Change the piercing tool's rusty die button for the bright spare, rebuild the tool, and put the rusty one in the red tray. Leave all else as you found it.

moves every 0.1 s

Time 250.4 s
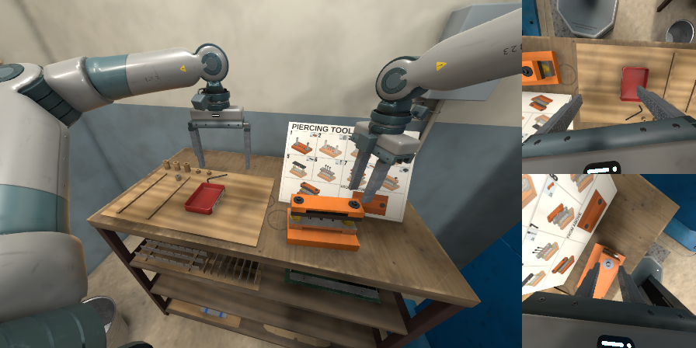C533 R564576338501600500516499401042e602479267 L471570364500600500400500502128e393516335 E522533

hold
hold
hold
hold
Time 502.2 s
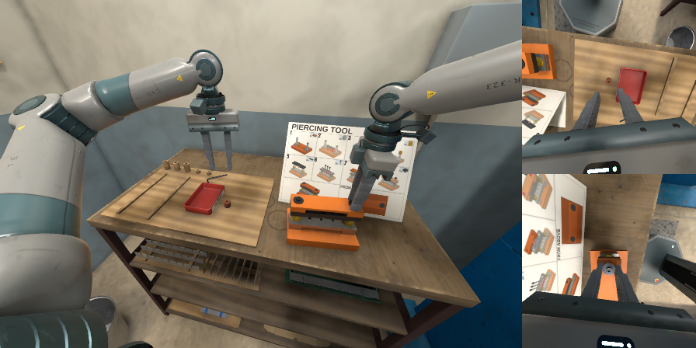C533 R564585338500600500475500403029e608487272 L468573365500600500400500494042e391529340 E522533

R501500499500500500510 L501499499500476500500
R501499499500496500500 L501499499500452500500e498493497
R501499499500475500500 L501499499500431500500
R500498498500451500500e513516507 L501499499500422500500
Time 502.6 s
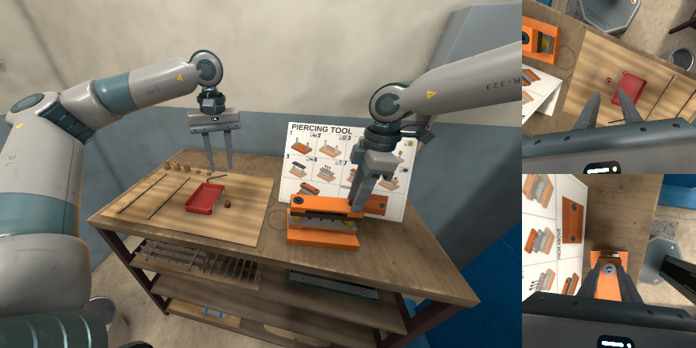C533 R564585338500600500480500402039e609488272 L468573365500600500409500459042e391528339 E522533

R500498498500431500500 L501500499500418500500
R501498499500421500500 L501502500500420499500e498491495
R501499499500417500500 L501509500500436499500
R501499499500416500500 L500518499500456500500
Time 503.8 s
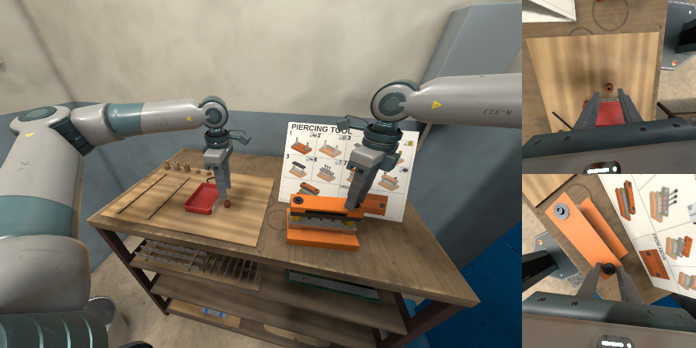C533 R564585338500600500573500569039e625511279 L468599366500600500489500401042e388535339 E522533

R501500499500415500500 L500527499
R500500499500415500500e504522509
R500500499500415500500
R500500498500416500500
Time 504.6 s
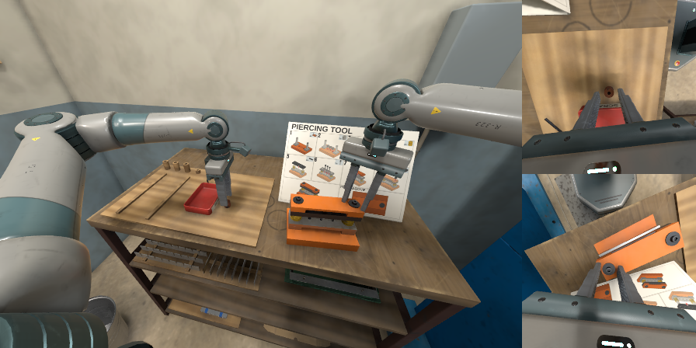C533 R563585338500600500419500558039e628524283 L468606366500600500489500401042e387538340 E522533

R501500499500419500500
R500500498500420500500
R501500498500436500500
R500500499500459500461
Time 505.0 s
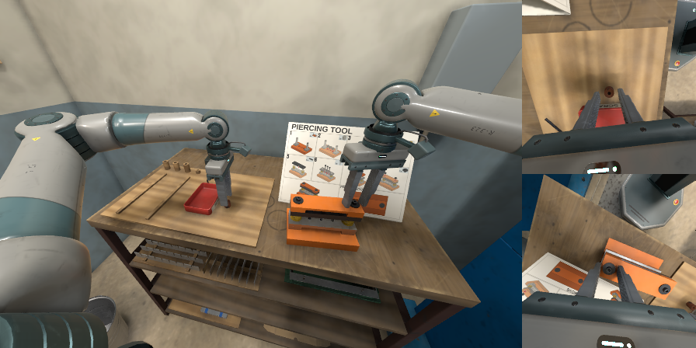C533 R564585338500600500401500488039e629530284 L468606366500600500489500401042e388538340 E522533

hold
hold
hold
R500500499500500500500
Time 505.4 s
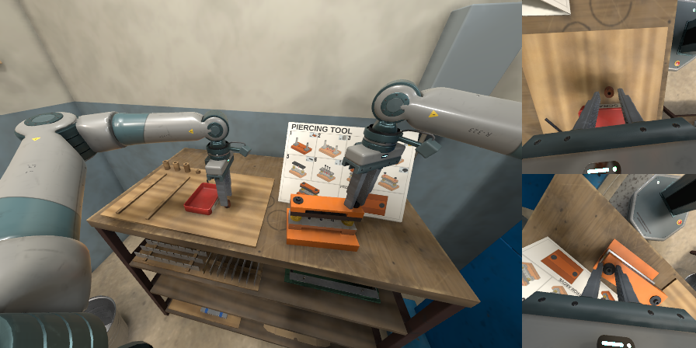C533 R564585338500600500407500463029e629531285 L468606366500600500489500401042e387538340 E522533

R500500499500517500500e498494500
R500500499500540500500
R500500499500561500500
R500500499500573500500e497483496
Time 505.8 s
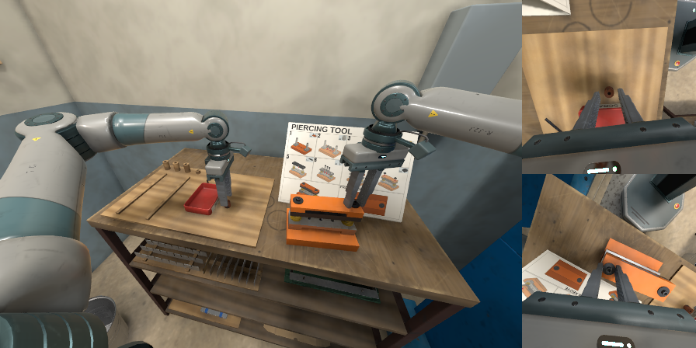C533 R563585339500600500401500483029e628529284 L468606366500600500489500401042e387538340 E522533

R500500499500578500500
R500500499500580499500
R500500499500581499500
R500500499500581499500
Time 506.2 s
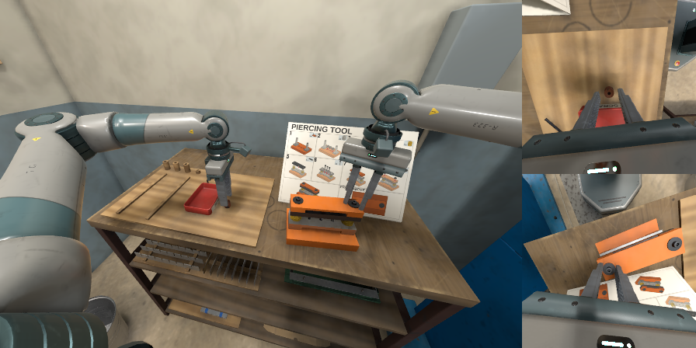C533 R563585339500600499427501568029e628524283 L468606366500600500489500401042e387538340 E522533

R500500499501581500500e495482496
R500500499501582500500
R500500499501583500500
R500500499501584500500e492478495
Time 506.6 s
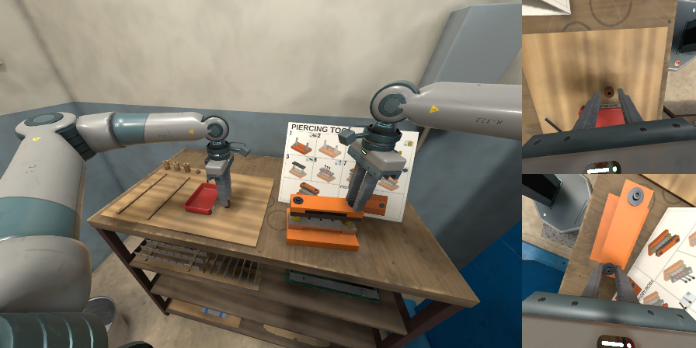C533 R564585339500600499504501600029e626518281 L468606366500600500489500401042e387538340 E522533

R500500499501585500500
R500500499501585500500
R500500499501585500500e489476495
R500500499501585500500
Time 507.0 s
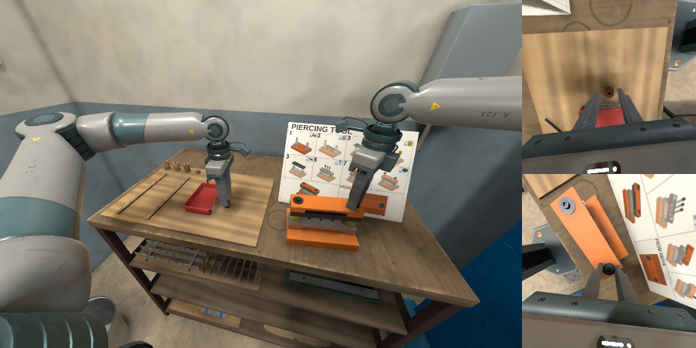C533 R564585338500600499573500569029e624511279 L468606366500600500489500401042e387538340 E522533

R500500499500585500500
R500500499500585499500e484474495
R500500499500585499500
R500500499500585499500
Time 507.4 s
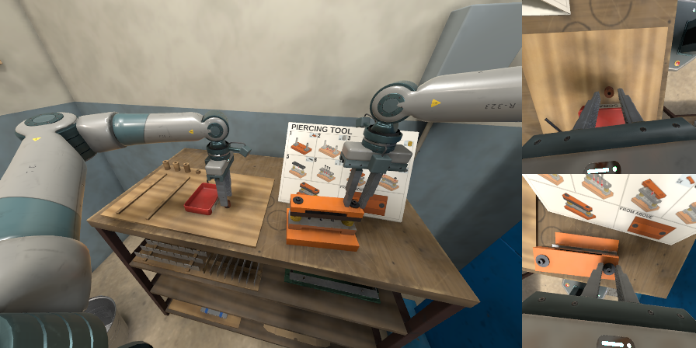C533 R563585339500600500597500475029e621503277 L468606366500600500489500401042e387538340 E522533

R500500499500585499500e479472494
R500500499500585500500
R500500499500585500500
R500500499500585500500
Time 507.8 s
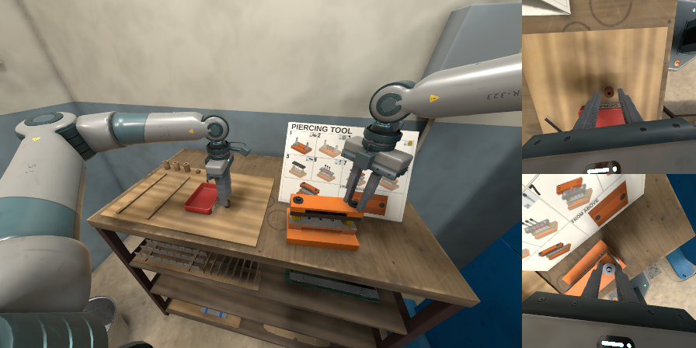C533 R563585339500600500542500409029e615495274 L468606366500600500489500401042e388538340 E522533

R501500499500575499500e472472496
R501500499500553499500
hold
hold
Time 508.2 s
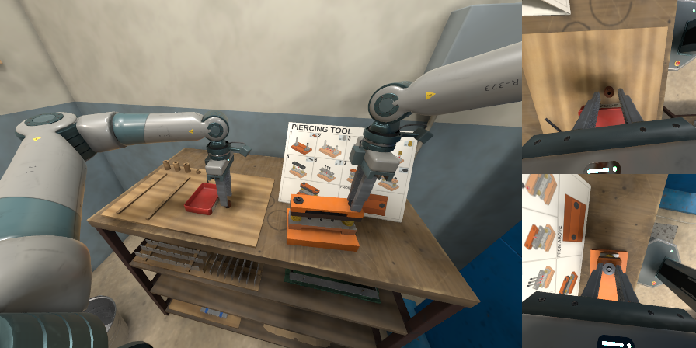C533 R564585339500600500481500402029e609488272 L468606366500600500489500401042e388538340 E522533

hold
hold
hold
R501500499500500500510 L501506499
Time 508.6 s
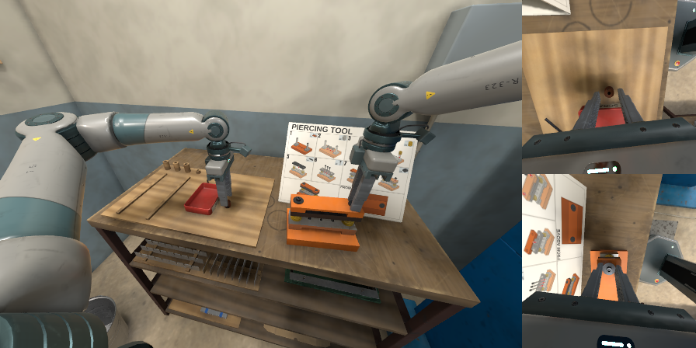C533 R564585338500600500475500403029e608487272 L468606366500600500488500401042e388538340 E522533

R501499499500496500500 L501513499
R500499499500475500500 L501513498
R500498499500451500500
R500498498500431500500
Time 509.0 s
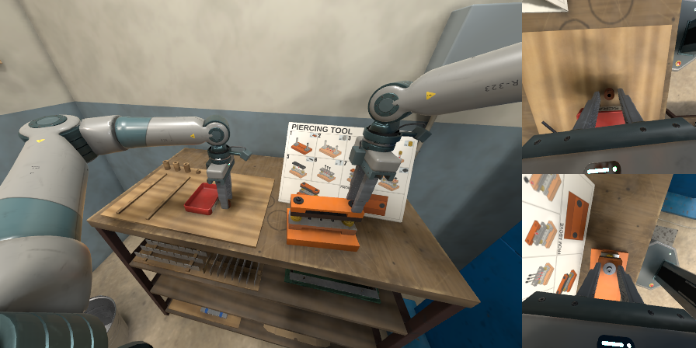C533 R563585339500600500493500400039e610489273 L469609366500600500489500401042e388539340 E522533

R501498498500421500500 L501501499500500500460
R501499498500418500500 L501500499500500500460
R501499499500416500500e519530510 L500500499500500500460
R501500499500416501500
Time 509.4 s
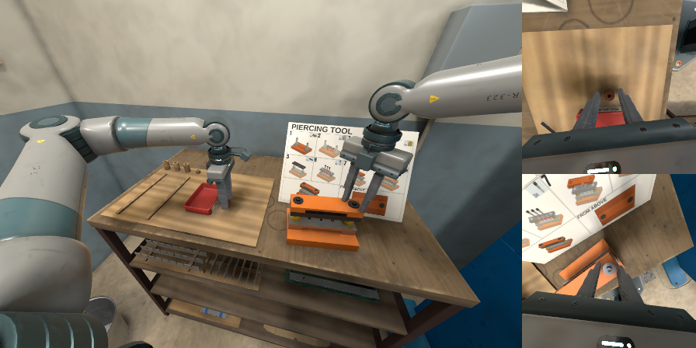C533 R563585338500600500570500428039e618498275 L468610366500600500489500401042e388540340 E522533

R501500499500416501500
R501500499500416500500e513528510 L501499499501500500477
R501499499500415500500 L501498499
R501499498500415500500
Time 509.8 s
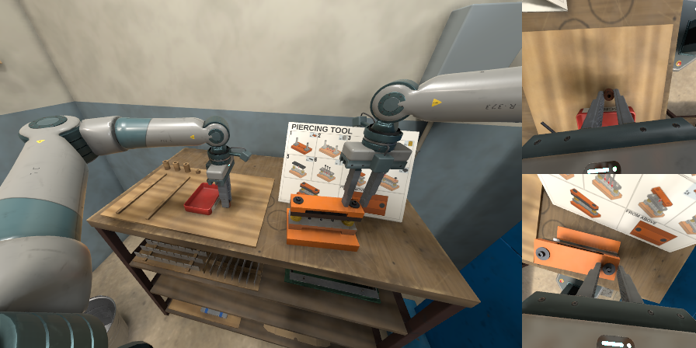C533 R564585338500600500600500509039e623506277 L468610366500600500489501401023e387540340 E522533

R500500498500415500500e508525510 L500499498500500500500
R501500498500415500500
R501500499500415500500
R501499499500415500500e505523509 L501499499
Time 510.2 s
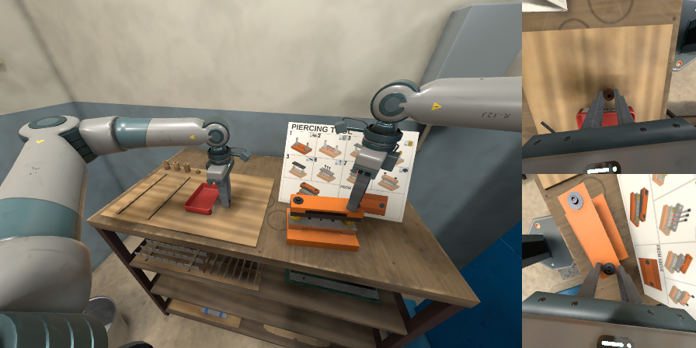C533 R564585338500600500555500583039e626514279 L468610366500600500489500401023e387540340 E522533

R500500499499416500500
R500500499500417500500
R500500498500418500500e503521508
R501500498500418500500
